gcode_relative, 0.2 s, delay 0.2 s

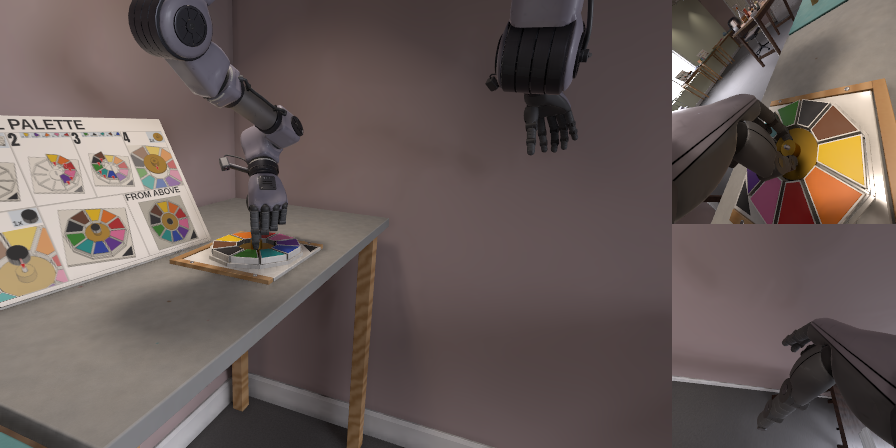R 505 -191 241, 0 -17 -99, 98 -22 4, 96, tips 15 -12 123, 26 105 124, 5 106 125, -16 106 122, -40 102 103. L 72 261 33, 0 0 -100, 69 73 0, 9, tips 15 -28 124, 22 -60 125, 5 -45 63, -12 -43 56, -28 -40 51. Base. Camera -530 -287 286, 83 50 -25, 53 -85 5

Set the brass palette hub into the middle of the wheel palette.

T2 G91 G1 X-0.9 Y1.3 Z-0.7 A0.0 B0.0 C0.0 S0.0
